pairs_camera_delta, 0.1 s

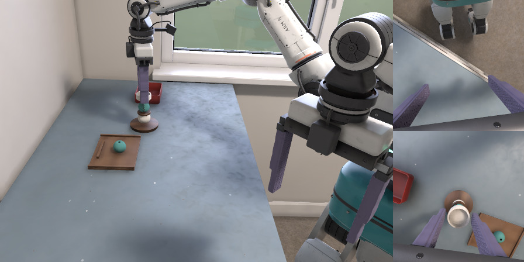R -162 -111 1035, -6 86 51, 23 51 -83, 56. L 180 118 530, -6 86 51, 68 41 -61, 128. Base. Camera 555, 6 -86 -51

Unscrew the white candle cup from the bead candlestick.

R: position x=+0 y=+0 z=+0 rotation rx=+0.1 ry=-0.9 rz=-0.5 grip=-40 | L: position x=+0 y=+0 z=+0 | base forward=+0 left=+0 turn_left=+0.0
